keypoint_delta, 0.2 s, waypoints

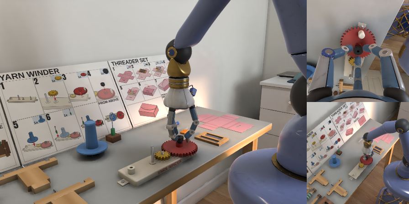R 70 307 739, 0 100 0, 42 0 -91, 30, tips 0 -23 146, 20 11 147, -20 11 147. Base. Camera 378, -1 26 96, 100 3 0

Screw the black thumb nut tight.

R500507500495500492504500508t500500500i500500500m500500500
